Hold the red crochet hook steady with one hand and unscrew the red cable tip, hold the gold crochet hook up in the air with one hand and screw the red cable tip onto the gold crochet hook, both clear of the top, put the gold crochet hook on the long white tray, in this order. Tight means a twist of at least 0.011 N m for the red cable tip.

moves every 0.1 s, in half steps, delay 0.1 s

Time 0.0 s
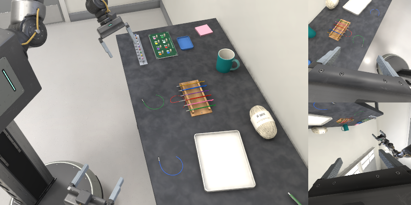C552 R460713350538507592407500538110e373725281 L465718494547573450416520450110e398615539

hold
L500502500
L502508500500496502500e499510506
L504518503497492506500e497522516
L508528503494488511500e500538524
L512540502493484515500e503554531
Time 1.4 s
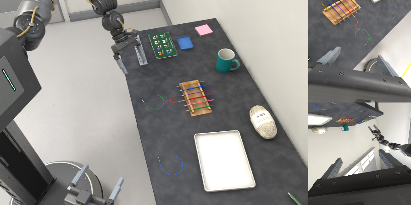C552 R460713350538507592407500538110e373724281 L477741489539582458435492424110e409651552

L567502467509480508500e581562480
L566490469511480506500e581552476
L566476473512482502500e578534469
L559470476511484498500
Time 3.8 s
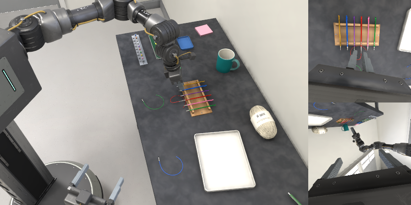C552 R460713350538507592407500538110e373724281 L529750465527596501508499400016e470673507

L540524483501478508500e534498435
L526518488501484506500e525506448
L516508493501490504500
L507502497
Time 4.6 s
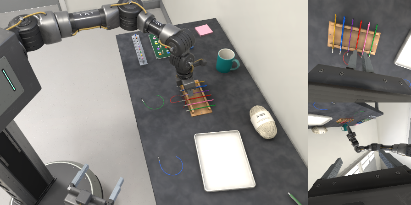C552 R460713350538507592407500538110e373724281 L536754462522597505521500402016e475673495

L511512506
L520522512499498504500
L527528517
L533536518499498504500
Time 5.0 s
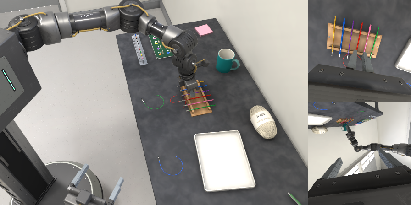C552 R460713350538507592407500538110e373724281 L539757464520598505522500402016e476674493

L533540518499498504500
L528538515497498504500
L518532511
L509526506
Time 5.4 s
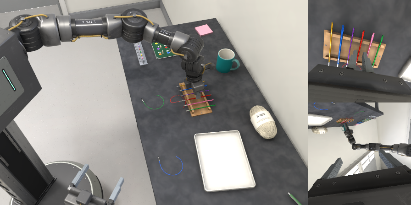C552 R460713350538507592407500538110e373724281 L545765467517598504523500403016e479679484

L502522502
L500514502
L500510500
hold
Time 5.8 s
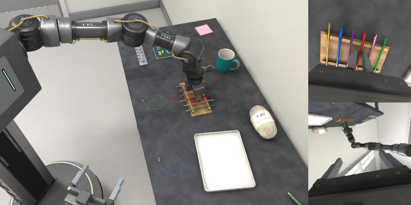C552 R460713350538507592407500538110e373724281 L546770468517598504523500403016e479682480

hold
hold
L500498500500500500484
hold
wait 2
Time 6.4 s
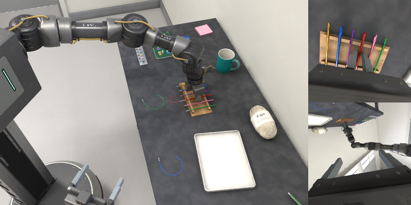C552 R460713350538507592407500538110e373724281 L546770468517598504523500403015e479682480

hold
hold
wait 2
R499500504499502504497 L498496500
R500502510499506508489 L496490499
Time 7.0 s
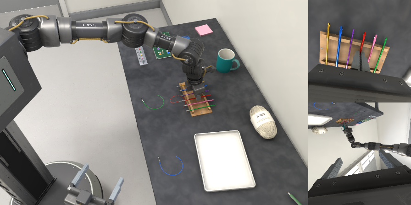C552 R460713350538507592407500538110e373724281 L546770468517598504523500403003e479682480

R501504518498512512500 L490482498
R502506525497516518483 L479476494
R500508533496522524500 L466466488498498502500
R502508537495524528489 L453456480497496504500
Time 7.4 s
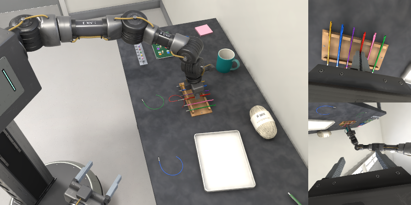C552 R460714353544512589411492545087e372727283 L544767467517598504523500403003e478680485

R501510539497526528500 L445448468493494505500
R501510539497526528488 L440444459491492507500e489460539
R499510538495526530500 L440450447486488510500e492452525
R500510536495524530489 L442462437481484513500
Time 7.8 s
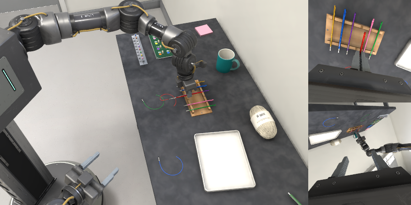C552 R461716361556524580424476560064e373730287 L533756461515599501527496404003e476674495

R500512536495524528500 L444478427479482517500e502462500
R499514538495524530489 L445492421477480518500e503474496
R502510537495526530500 L446496415475478518500
R500510536495526530490 L448500416475478518500
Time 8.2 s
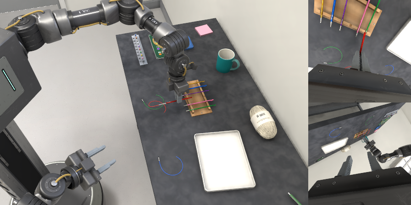C552 R461718370563541566445463575042e383727292 L520751445504599486542486411003e475667496

R501514539497524528500e564458519 L448502416475478516500
R506514538499524528496e564448515 L448502414475478516500
R514522535505524527500e552454515 L448502414475478518500
R522526536510522524500e537468521 L450498414475478518500
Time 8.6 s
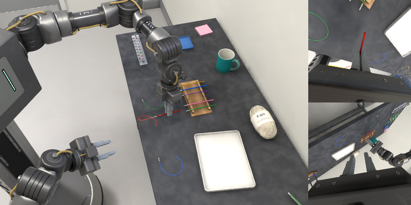C552 R462721378564554555468454583028e395718296 L509751427497595469558477422003e475673496

R527532533515520521500e521496528 L450500416475478516500
R528528527515518517500 L451498422478480512500
R521522520512512512500 L455498433482486511500
R516512513509508508500 L459494444486490508500
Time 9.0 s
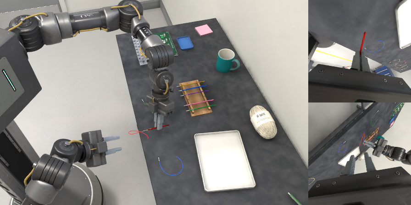C552 R468728385563558552487442581028e399718302 L498751411493588454572472436003e475679496

R507506505514512511500 L468494462493494505500
R502502502521520518500 L478494476
R498500500532530526500 L488496488
R500500500542540536500
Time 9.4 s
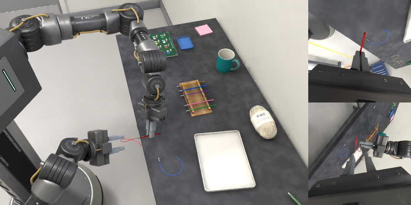C552 R469729386563558552498434575028e399720304 L492750404492586450575472440003e475680495

R500500500551548543500 L498500500
R500500500558554551500
R500498500562558553500e499502504
R500500500562558553500
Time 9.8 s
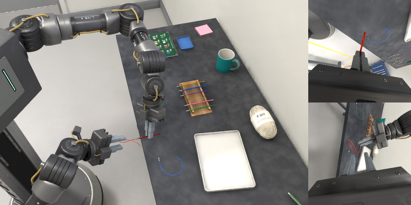C552 R469729386563558552547418534028e398723307 L492750404492586450575472440003e475680495

R498500500557552548500e499498496
R498500500550546541500e501496492
R500498498537536531500
R500500500526524523500
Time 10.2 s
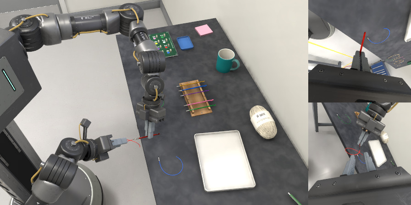C552 R469729386564557552574435481028e398723306 L491750403492586450575472440003e475680495

R500500500514512513500
R500500500
hold
hold
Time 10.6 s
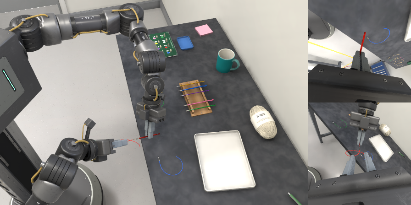C552 R469729386563558552577443469028e398723307 L491750404492586450575472440003e475680495

hold
R500500500509508508500
R500500500520518516500
R500500502532530528500e500498498
R500500502542538536500e501492494
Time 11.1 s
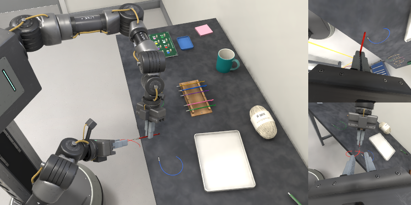C552 R469729386563557552577453458028e398724307 L492750404492586450575472440003e475680495

R502500500551548543500
R500502500558554551500e500500498
R500502500562558553500
R502500500562558553500e499504504
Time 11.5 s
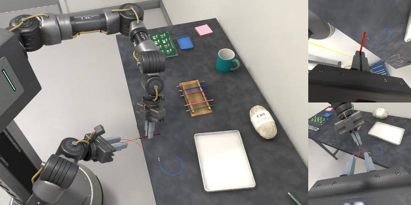C552 R470729386563558552563501422028e398724308 L491750404492586450575472440003e475680495

R502500502562558551500e500498498
R500500502562556551500
R500502500557552548500
R500502500548544541500e499506508
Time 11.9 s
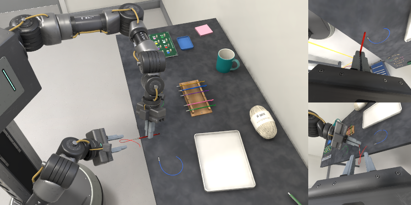C552 R470729386563557552524549416028e398724308 L492750404492586450575472440003e475680495

R502498502537534531500
R502500502526524523500
R505504505514512513500
R511512508
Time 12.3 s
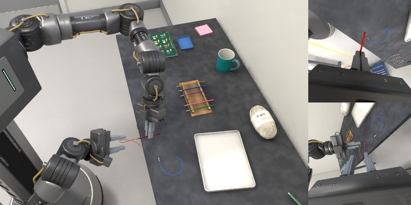C552 R471729387563558552487574434028e398726310 L491750403492586450575472440003e475680495

R516518515
R521520520
R519518518
R514514513
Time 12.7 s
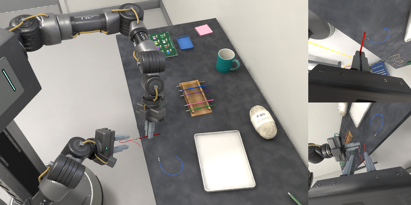C552 R474733389563558552486574434028e397727313 L491750403492586450575472440003e475680495

R507506505
hold
hold
hold
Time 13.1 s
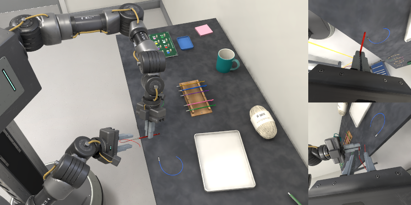C552 R476735391563558552487574434028e398728315 L491750403492586450575472440003e475680495

R500500500500502500500
hold
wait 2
R502502502
R503504505
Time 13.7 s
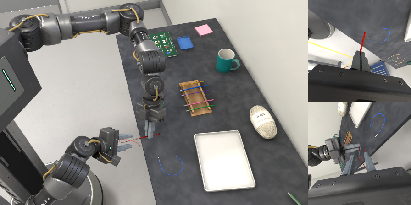C552 R476735391563558551486574434028e397728315 L491750404492586450575472440003e475680495

R505506507
R509508508500500498500
R509508508
R507508507
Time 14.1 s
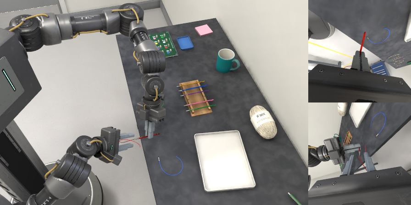C552 R477736392564557552486574434028e397729316 L492750404492586450575472440003e475680495

R505504505
R503504505
hold
hold
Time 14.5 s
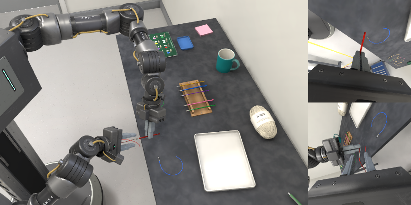C552 R478737393564557552487574434028e397729318 L492750404492586450575472440003e475680495

hold
R500498498502500500472
hold
R500500500500500500500
hold
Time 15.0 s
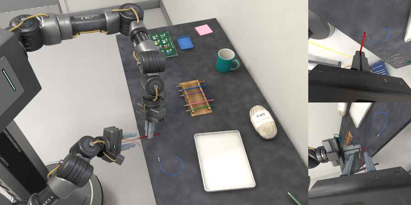C552 R479737393564557552487575435023e397730318 L491750403492586450575472440003e475680495

hold
hold
hold
hold
R500500500489490492500
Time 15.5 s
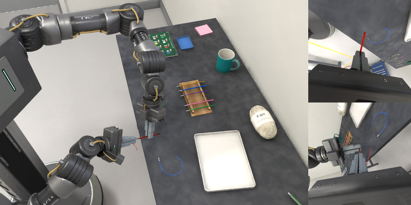C552 R479737394564557552487574435002e397730318 L491750404491586450575472440003e475680495

R500500500479480482500
R500500498465468469500
R498500498454458462500
R498498500443448452500e516462464
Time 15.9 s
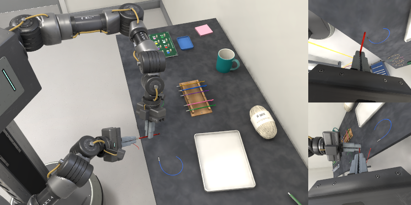C552 R479737393564557552516557419002e399726314 L492750403492586450575472440003e475680495

R500498500435440444500
R500498500431438441500
R498498500431436441500
R498498500431436441500
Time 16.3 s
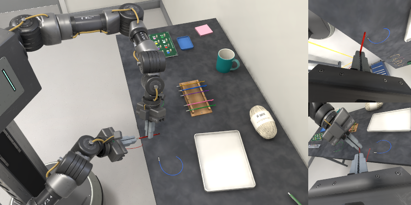C552 R479737393564557552564498423002e402717306 L491750403491586450575472440003e475680495

R498498500431438441500
R498498500431438441500
R498498500431438443500e519446475
R500498500431436441500
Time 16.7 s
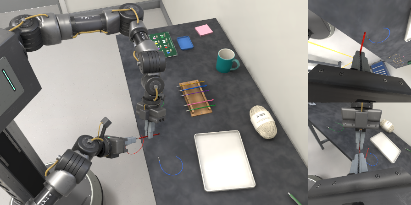C552 R478737394564557552575439474002e405708301 L491750403491586450574472439003e475680495

R500498498431436441500
R498498498431436441500
R498498500431438441500
R498500500431438441500
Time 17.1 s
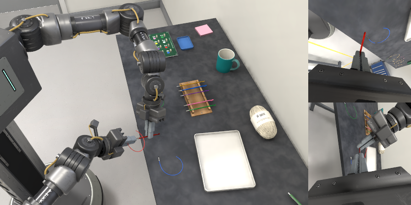C552 R479737393564557552540418541002e408697299 L491750403491586450575472440003e475680495

R498498500431436441500e515444495
R498498500431436441500
R498498500431436441500
R496500499431436441500
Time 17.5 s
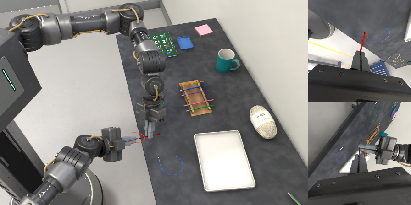C552 R479737393563557552488441580002e411689298 L491750403491586450575472440003e475680495

R496498499431438441500
R498498498431438441500e514442511
R498498498431436441500
R498498498429436441500
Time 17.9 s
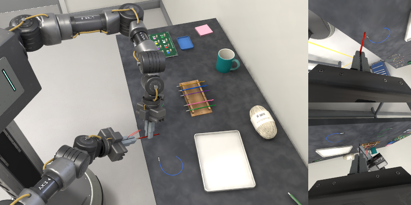C552 R478737393564557552433508573002e414675300 L491750403491586450575472440003e475680495

R496498497431438441500
R498498498431438441500
R498498498433438444500e510442524
R498498498438442449500 Le500494502
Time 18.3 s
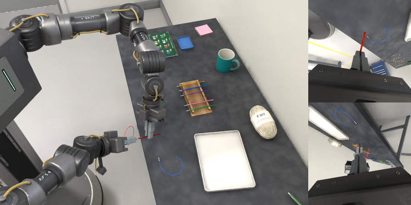C552 R478737393564557552426564520002e417665304 L491750403491586450575472440003e475680495

R498498500445450454500
R498498498458462464500
R496498497472474477500
R496498497486488487500
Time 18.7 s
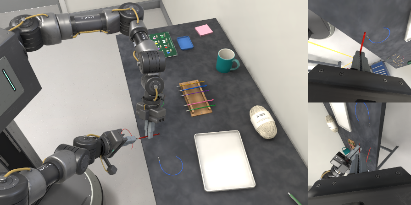C552 R478737393563557552444580480002e418659308 L491750403491586450575472440003e475679495

R498498498495496495500
hold
hold
R500500500500502500526
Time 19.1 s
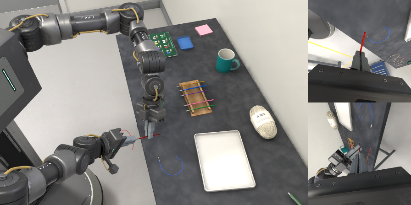C552 R478737393563557552448581474002e418658309 L491750403491586450575472440003e475679495

R500502500
R500502500
R500500500502502502500
R493492495505504505500
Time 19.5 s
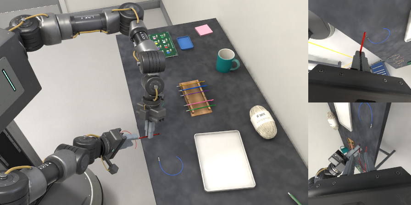C552 R478737393564557552448581475028e418658309 L492750404492586450575472440003e475679495

R484484487509508508500
R473476479516514513500
R468472474521520518500
R470472474525522521500
